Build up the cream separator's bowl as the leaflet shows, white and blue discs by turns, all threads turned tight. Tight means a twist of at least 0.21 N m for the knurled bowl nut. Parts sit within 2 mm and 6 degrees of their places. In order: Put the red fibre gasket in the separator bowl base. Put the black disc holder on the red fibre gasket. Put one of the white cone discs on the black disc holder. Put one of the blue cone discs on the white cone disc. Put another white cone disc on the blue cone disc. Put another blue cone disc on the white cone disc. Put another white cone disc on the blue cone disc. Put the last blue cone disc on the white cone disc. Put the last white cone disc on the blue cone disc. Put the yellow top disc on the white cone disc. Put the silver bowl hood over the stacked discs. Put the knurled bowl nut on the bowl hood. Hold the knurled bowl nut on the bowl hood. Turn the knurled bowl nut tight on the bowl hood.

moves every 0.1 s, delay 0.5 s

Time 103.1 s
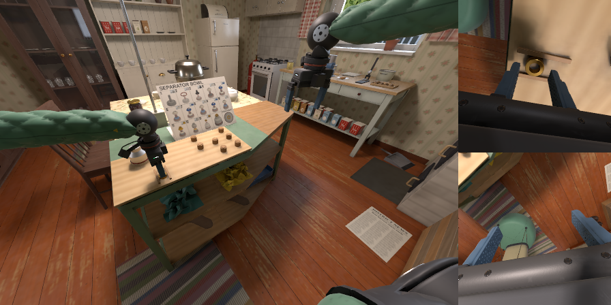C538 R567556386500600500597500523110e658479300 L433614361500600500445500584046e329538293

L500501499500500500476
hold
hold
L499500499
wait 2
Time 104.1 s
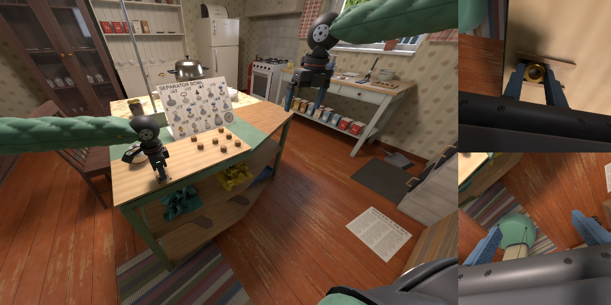C538 R567556386500600500597500523110e658479300 L433617361500600500445500584031e329539294

L490454507500498500500
L482460512500496500500
L474471518500492500500
L468482522500486500500
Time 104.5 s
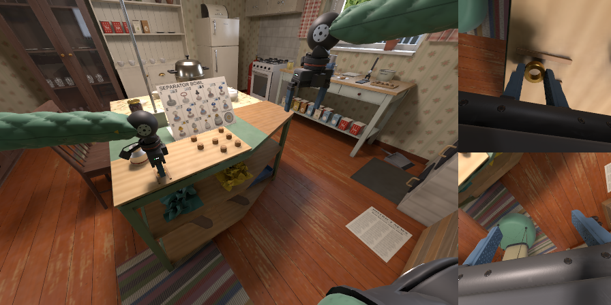C538 R567556386500600500597500523110e658479300 L433609361500600500445500584031e329535292

L464492525500484500500e496497492
L460497529500484500500
L459499529501484500500
L461501527501484501500
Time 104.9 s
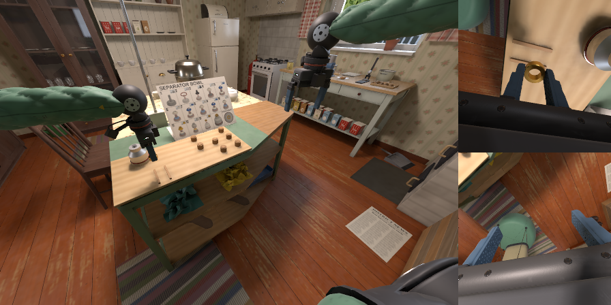C538 R567556386500600500597500523110e657479300 L426592366500600500440500580031e328529288

L467504522501487501500
L477509515500492500500
L488509508
L495505503
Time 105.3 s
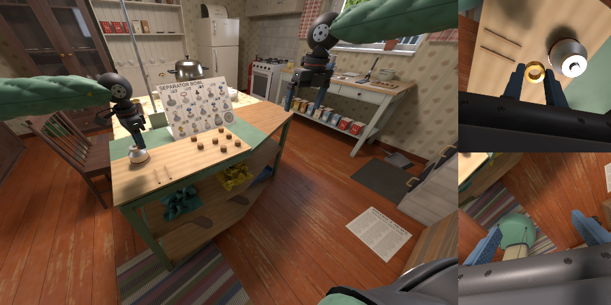C538 R567556386500600500597500523110e658479300 L410590378501600500423501564031e326529284

hold
hold
hold
hold
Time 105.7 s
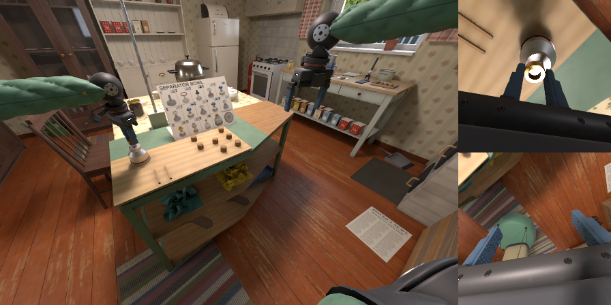C538 R567556386500600500597500523110e658479300 L399592386501600500415501553031e325531284

hold
L501500499
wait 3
L500499500496500502500
L500498500491500503500e512490517
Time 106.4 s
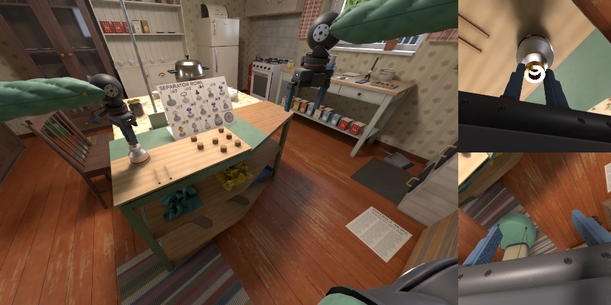C538 R567556386500600500597500523110e658479300 L399593386501600500415501553031e325531284

L501497501487500505500
L500496501485500506500
L500496500483500506500
L500495500484500505500
